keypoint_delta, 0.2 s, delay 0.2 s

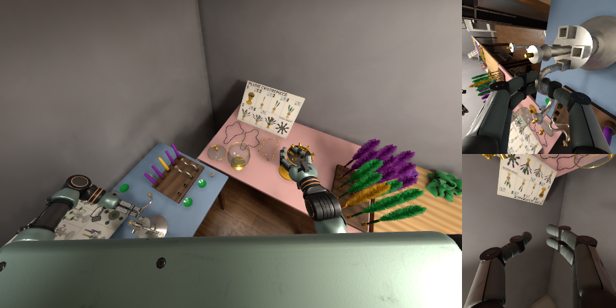R 235 506 335, -10 25 96, -98 17 -14, 23, tips 0 -20 145, 12 20 147, -12 20 147. L -405 701 146, 70 67 -23, -62 74 26, 3, tips 0 11 144, 12 -9 146, -12 -9 146. Base. Camera 1683, 0 84 54, 100 0 0

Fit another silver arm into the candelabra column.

R500500500505499501496501500t500499500i500500500m500500500 L500510500504497500498504502t500478488i500517492m500518492 B500500500
